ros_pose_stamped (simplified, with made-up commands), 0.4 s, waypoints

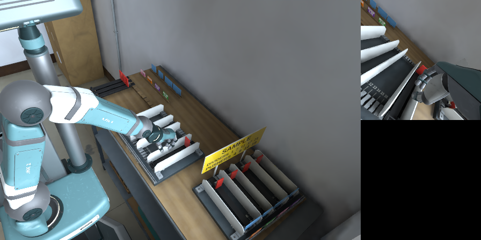R 41 490 133, 0 0 -100, -1 100 0, 17, tips 15 30 125, 24 63 125, 6 63 125. Base. Camera 554 125 948, -53 45 -72, 58 81 7
pose: {position: {x: 0.0413, y: 0.4899, z: 0.1333}, orientation: {x: -0.004, y: 1.000, z: -0.001, w: 0.000}}
gripper: {position: 0.0173}
thumb: {thumb_x: 0.0148, thumb_y: 0.0304, thumb_z: 0.1249}
index: {index_x: 0.0241, index_y: 0.0626, index_z: 0.1252}
middle: {middle_x: 0.0064, middle_y: 0.0629, middle_z: 0.1252}
base: {forward: 0.0000, left: 0.0000, turn_left: 0.000}

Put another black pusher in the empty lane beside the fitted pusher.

pose: {position: {x: 0.0396, y: 0.6008, z: 0.1407}, orientation: {x: -0.004, y: 1.000, z: -0.001, w: 0.000}}
gripper: {position: 0.0168}
thumb: {thumb_x: 0.0148, thumb_y: 0.0314, thumb_z: 0.1239}
index: {index_x: 0.0244, index_y: 0.0630, index_z: 0.1253}
middle: {middle_x: 0.0064, middle_y: 0.0624, middle_z: 0.1255}
